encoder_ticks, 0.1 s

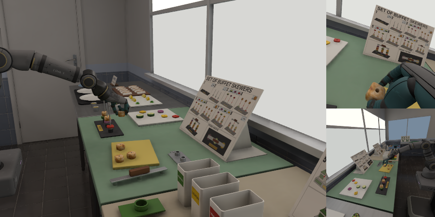R joints -14 19 -13 94 19 25 18, 605 64 134, 15 39 -91, 93 -36 1, 15, tips 13 20 104, 12 58 105, 5 37 58. Torso joints 487. Base. Camera 367 -1153 473, 32 91 -25, 94 -34 -1
1894,2259,1898,3122,2260,2330,2253,15,13,20,104,12,58,105,5,37,58,487,0,0,2048

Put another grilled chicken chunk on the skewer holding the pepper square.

1937,2236,1998,3117,2338,2378,2090,0,13,25,104,13,54,104,5,37,59,487,0,0,2048
